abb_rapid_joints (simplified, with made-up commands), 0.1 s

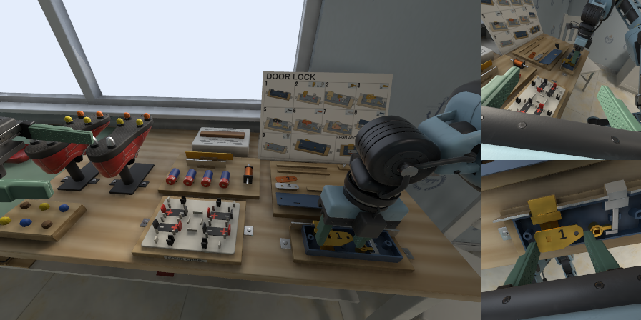R joints -9 126 47 132 -74 71 82, 401 -253 58, 1 0 -100, -28 -96 -1, 63. L joints 86 39 -12 107 -63 83 -31, 495 168 250, 1 -96 -26, -100 -1 1, 110. Torso joints 262. Base. Camera 242 -19 398, 79 -18 -59, -22 -98 0
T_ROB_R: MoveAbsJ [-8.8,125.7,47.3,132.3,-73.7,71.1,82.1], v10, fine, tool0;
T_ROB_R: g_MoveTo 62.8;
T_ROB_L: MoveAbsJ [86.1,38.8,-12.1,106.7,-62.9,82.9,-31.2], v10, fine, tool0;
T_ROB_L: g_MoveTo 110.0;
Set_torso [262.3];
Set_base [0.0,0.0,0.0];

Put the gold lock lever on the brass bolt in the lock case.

T_ROB_R: MoveAbsJ [-9.0,125.8,46.9,132.9,-74.4,70.4,83.8], v50, fine, tool0;
T_ROB_R: g_MoveTo 52.8;
T_ROB_L: MoveAbsJ [86.1,38.8,-12.1,106.8,-62.9,82.9,-31.2], v10, fine, tool0;
Set_base [-0.1,-0.1,0.0];
